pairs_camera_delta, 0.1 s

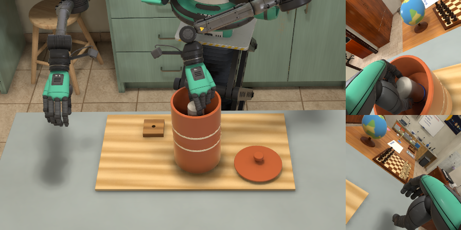R -320 5 1735, 4 86 52, -4 52 -85, 50, tips 15 14 124, 21 79 125, 4 79 125, -12 80 121, -28 82 109. L 69 -20 1718, 5 73 68, -30 -64 71, 28, tips 15 -17 125, 14 -76 126, 6 -44 68, -10 -40 60, -21 -39 55. Base. Camera 1398, -4 -73 -68

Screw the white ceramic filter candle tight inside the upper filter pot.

R: position x=+0 y=+0 z=+0 grip=-1 thumb thumb_x=+0 thumb_y=+1 thumb_z=+0 index index_x=+0 index_y=+0 index_z=+0 middle middle_x=+0 middle_y=+0 middle_z=+0 ring ring_x=+0 ring_y=+0 ring_z=+0 little little_x=+0 little_y=+0 little_z=+1 | L: position x=-1 y=+0 z=+0 rotation rx=+1.6 ry=+19.0 rz=+18.4 grip=-14 thumb thumb_x=+0 thumb_y=-6 thumb_z=-1 index index_x=+1 index_y=+8 index_z=-1 middle middle_x=+0 middle_y=+0 middle_z=-3 ring ring_x=+0 ring_y=+0 ring_z=-1 little little_x=+0 little_y=-1 little_z=-1 | base forward=+0 left=+0 turn_left=+0.0
